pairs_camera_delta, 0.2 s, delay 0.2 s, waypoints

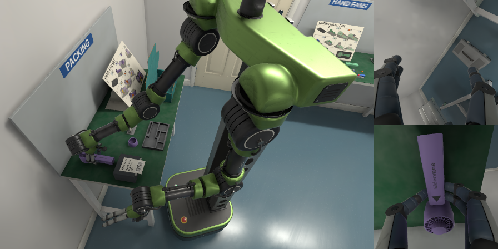R -485 174 1145, -8 63 78, -16 76 -63, 29, tips 0 -23 145, 12 23 146, -12 23 146. L -285 413 912, -74 55 39, 61 28 75, 126, tips 0 75 145, 12 -74 147, -12 -74 147. Base. Camera 1083, 8 -63 -78

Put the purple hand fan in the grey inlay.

R: position x=+13 y=-17 z=-37 rotation rx=+1.2 ry=-11.3 rz=-13.5 grip=-15 thumb thumb_x=+0 thumb_y=+15 thumb_z=-5 index index_x=+0 index_y=-13 index_z=-4 middle middle_x=+0 middle_y=-13 middle_z=-4 | L: position x=+62 y=+31 z=-19 rotation rx=+0.3 ry=-4.3 rz=-5.8 index index_x=+0 index_y=+0 index_z=+0 middle middle_x=+0 middle_y=+0 middle_z=+0 | base forward=+0 left=+0 turn_left=+0.0
